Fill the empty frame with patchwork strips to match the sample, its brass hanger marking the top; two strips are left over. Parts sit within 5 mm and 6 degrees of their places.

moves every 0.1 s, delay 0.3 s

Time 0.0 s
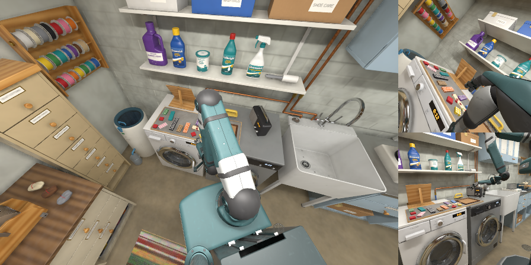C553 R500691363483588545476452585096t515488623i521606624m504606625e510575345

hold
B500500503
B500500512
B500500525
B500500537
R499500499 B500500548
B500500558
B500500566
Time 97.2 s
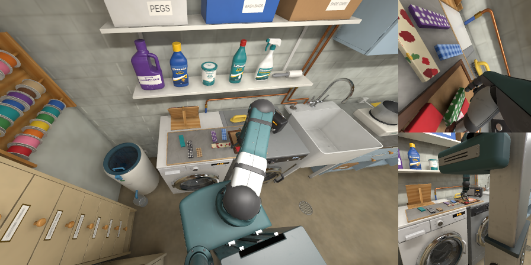C553 R588724401540591505489500599057t515497624i515596625m507543574e565589348

hold
hold
Rt500506500i500495500
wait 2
Rt500502500i500499500
Rt500506501i500495501m500500498
Rm500500497
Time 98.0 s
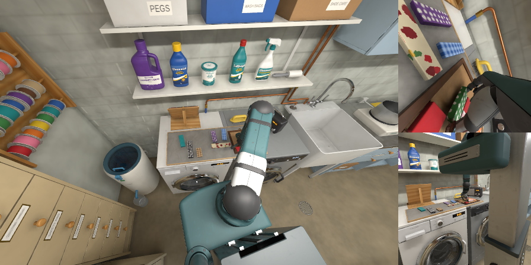C553 R588725401540591505489500599051t515502624i515593625m507543574e565590348

Rt500506501i500493501m500500497
Rm500500497
Rm500500497
R499501502i501494500m500500497
R499501504
R499503503m500501498
R499504501
R500504499
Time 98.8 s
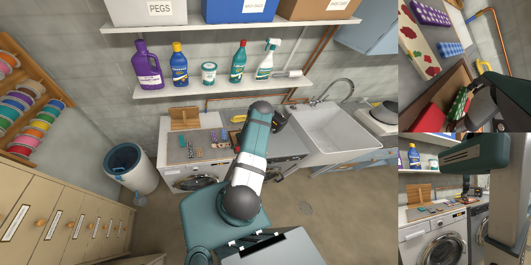C553 R588725402540591505489500599051t514502625i515592625m507543568e565591349

R502504499
R502503499
hold
hold
Rt501504500i500496501
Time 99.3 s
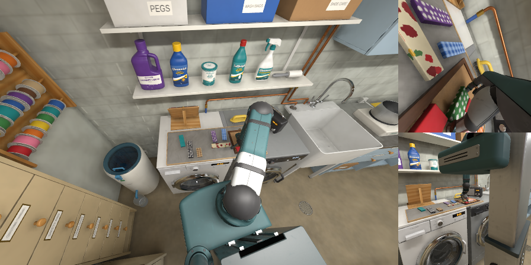C553 R588727402540591505489500599050t515502625i515592625m507544567e565592349

Rt500502500i500499500
Rt500499500i500501500
Rt500497500i500503500
Rt500497500i500503500
hold
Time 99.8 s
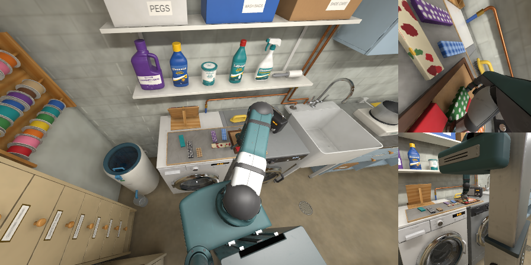C553 R588727402540591505489500599052t515501625i515593625m507544567e565592349

R500499500i500502500m500499503
R500491500i500501500m500499505
R500485500t500499500m500500505
R500488500m500500504
Rm500500503
hold
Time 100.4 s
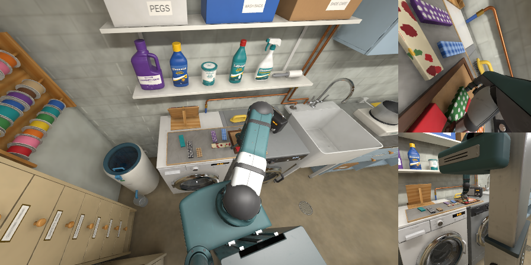C553 R589724402540591505489500599057t515498624i515597625m507543570e565589348

hold
R491493499500498499500t500506500i500493500
R481486500500495498500t500512500i500487500
R468483500500491497500i500489500
R457485500501488496500t500504500i500496500m500500499
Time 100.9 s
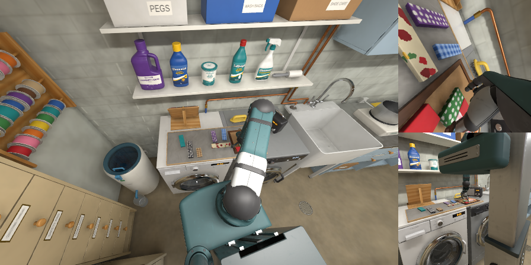C553 R588722402540591505489500599058t515497624i515597625m507544574e564587348

R448490501501485496500t500502500i500498500m499500500
R444496501501484495500t500502500i500496500
R443500501502483495500t500505500i500493500m500500498
R442501501503483496500t500501500i500498500m500500501
R442501500503484496500i500502500
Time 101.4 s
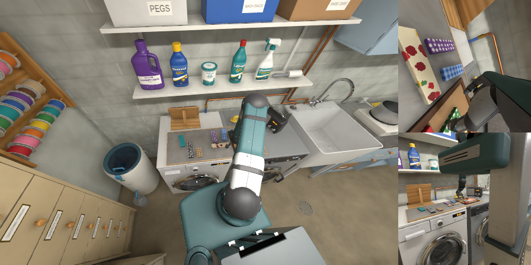C553 R568715403544589515468500595041t515508625i515585625m506544574e551581350

R441501500502483496500t500499500i500504500
R441501500503483496500
R442500501503484496500
R442500500503484497500
R442500500504484497500
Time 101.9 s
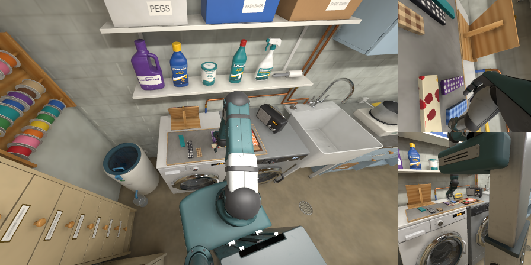C553 R539715404545584532441500581039t515510625i515583625m506543575e533582352

R442501500504484497500
R442501500504485497500
R442501500505485498500
R442500500505485498500
R442500500505486498500
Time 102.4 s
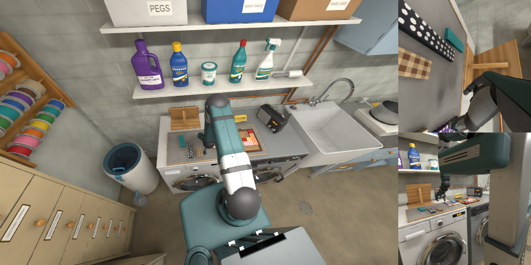C553 R509715405539578549421500561039t515510625i515584625m506543575e515585350

R442501500504486498500
R445506500504487498500
R450511499504489499500
R461516499504492500500
R473516499503494500500
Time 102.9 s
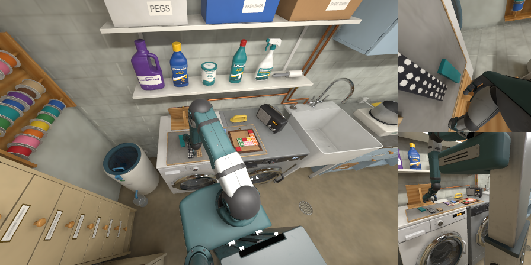C553 R480715406527572564408500539039t515510625i515584625m506543575e499590346

R486511499
hold
hold
R499500499
hold
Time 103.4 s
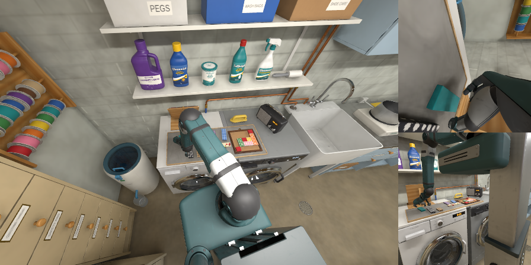C553 R465722407521568570404500529039t515510625i515584625m506543575e493598345

hold
R500506500
R500512500
R500514499
R500513499
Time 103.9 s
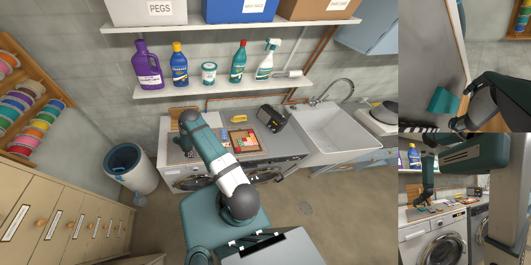C553 R464723407521568570404500529039t515510625i515584625m506543575e493599345

hold
R500502500
hold
R500500500
Rt500505500i500495500
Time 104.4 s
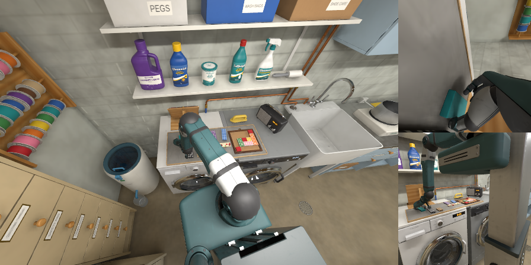C553 R464728406521568570404500528039t515510625i515584625m506543575e492603345

hold
Ri500495500
Rt500504500i500495500
Ri500495500
Rt500503500i500495500
Rt500504500i500495500
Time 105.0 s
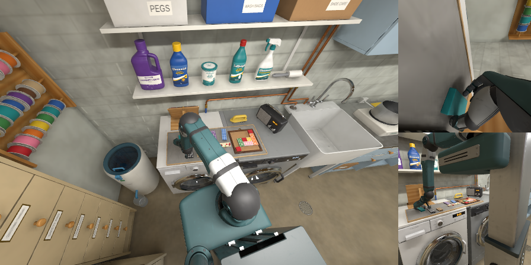C553 R464728406521568570404500528031t515514625i515578625m506543575e492603345

Rt500502500i500497500m500500499
Rt500505499i500496499m500500497
hold
Rt501506499i501494499m500500497
Rm500500497
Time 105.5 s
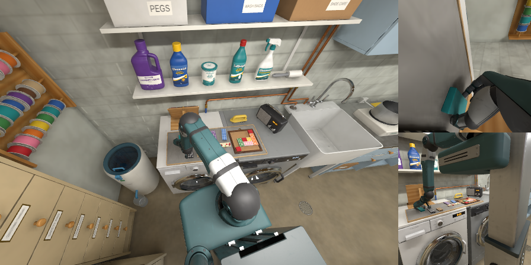C553 R464728406521568570404500528028t515516625i515575626m506543574e492603345

Rt500505500m500500497
R500500500499500500500m501500497
R500499501494503502500m501500497
R500498502488507504500
R500498503485510505500
R500498503485511506500
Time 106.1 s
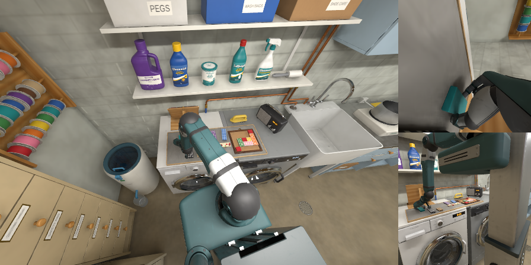C553 R464728406521569569404500529027t515517624i516575625m506544568e493602345

R500498503486511506500
R500499503487512506500
R500499503488513507500
R500499503488513507500
R501499502489513507500
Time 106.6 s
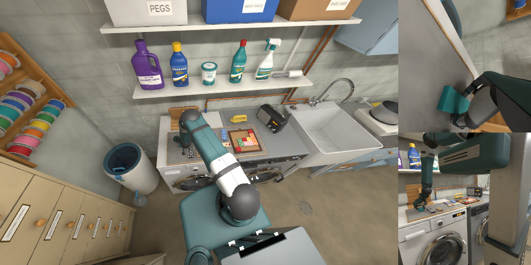C553 R465728407523586545411500546026t515518625i516574625m507544567e494598346

R501499502490514507500
R501500502491514508500
R502500503491515508500
R502500502492515508500t501505499i500495499
R502500502493515509500
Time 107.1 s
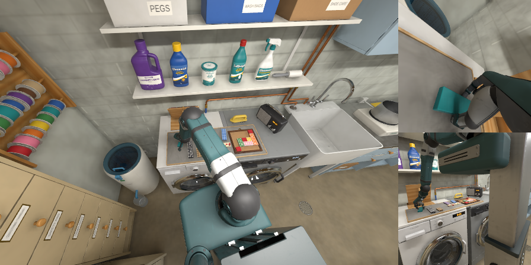C553 R464727407519596522425500566025t515518625i516573625m507544567e496596346

R502500502493515509500
R502500502494515509500
R502500501494515509500
R502500500495514509500
R502500500497509506500
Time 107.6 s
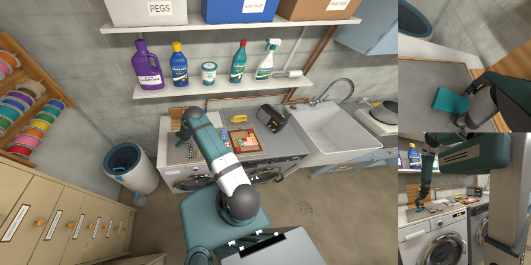C553 R465727407507600505446500584025t515518624i516573625m507544567e497596347

hold
hold
hold
R500490500
R501480501500500500500
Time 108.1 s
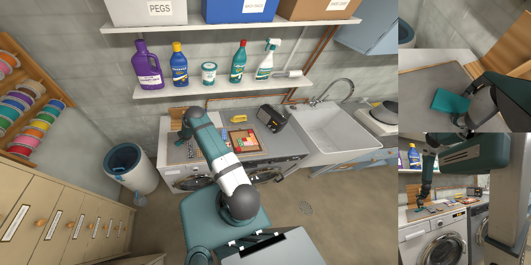C553 R465727407497600499461500592024t515518624i515573625m507544567e498596347

R503473501
R509473501500501500500
R524478503500503499500
R540486505500506499500
R550493506500507498500
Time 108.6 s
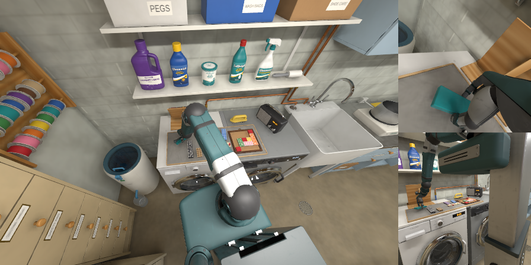C553 R466719407497600499461500592024t515519624i515573625m507544567e500587346

R554497507500508498500
R556499508500508498500
R557500508501508498500
R557500507501508498500
R557500507500508498500
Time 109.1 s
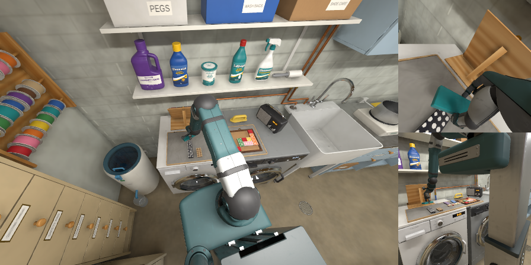C553 R488714410499600500472500596024t515519624i515573625m507544567e512581349

R557500507500509498500
R557500507500509498500
R558500507500508498500
R558500507500508498500
R557500507500508498500
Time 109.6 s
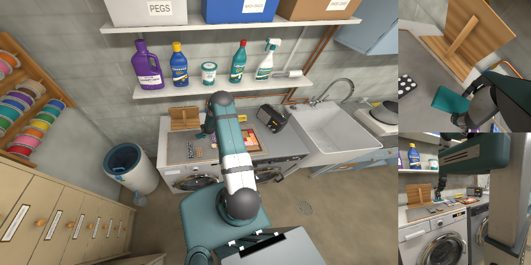C553 R517714413503600501487500599024t515519624i515573625m507544567e528580351

R557500507500508498500
R558500507500508498500
R557500506500508498500
R557500507500508498500
R557500507500507498500
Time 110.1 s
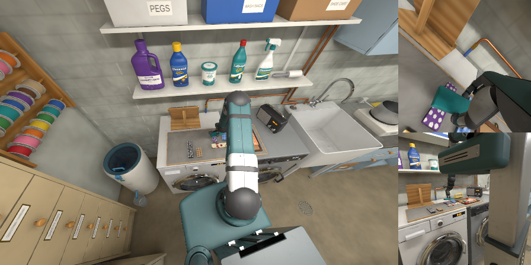C553 R546714417506600500502500600024t515519624i515573625m507544567e544582351

R557500507500507497500
R557501506500507498500
R554504506500506498500
R550509505500505498500
R539513504500504498500
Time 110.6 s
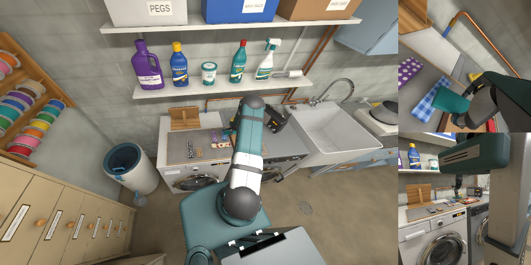C553 R575714421509600498515501599024t515519624i515573625m507544567e558586350

R527515502500503499500
R514510501
hold
hold
hold
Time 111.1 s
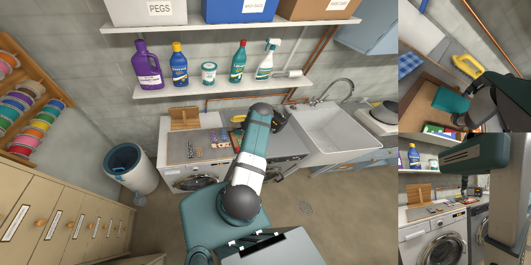C553 R595720423511599496523501597024t515519624i515573625m507544567e567595349

hold
R501504500501499499500
R501508500
R500510500500499499500
R500510500t499505500
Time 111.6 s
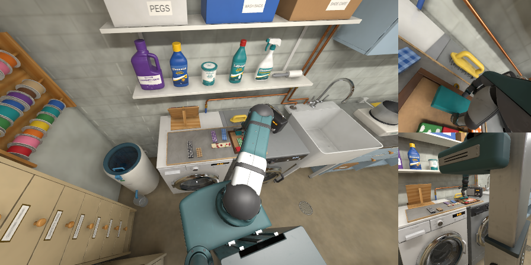C553 R596721423512599497523500597024t515519624i515573625m507544567e567596349

R500510500
R500509500
R502506500
R503503500
R503501500
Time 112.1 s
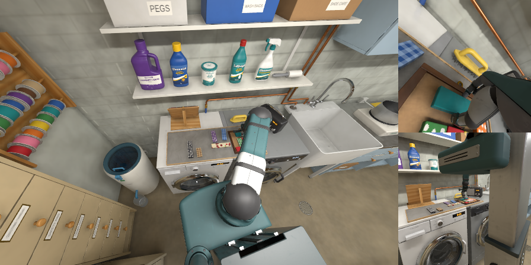C553 R596726423513599497522500598024t515519625i515573625m507544567e567601349

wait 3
Rt500503500i500498500
Rt501500500i500500501
Rt500498500i500502500
Rt500496500i500503500
hold
Rt500498500i500502500
Rm500500503
